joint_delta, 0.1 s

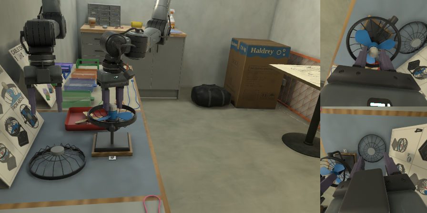R joints 11 -3 -7 87 -5 -86 -3, 537 -158 195, 21 6 -98, 27 -96 0, 58. L joints 9 -7 -19 82 -47 -95 -88, 421 24 163, 0 0 -100, 44 -90 0, 37. Torso joints 662. Base. Camera 1273 65 514, -92 13 -38, 11 99 7

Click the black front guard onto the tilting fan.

L487512470521624503673500
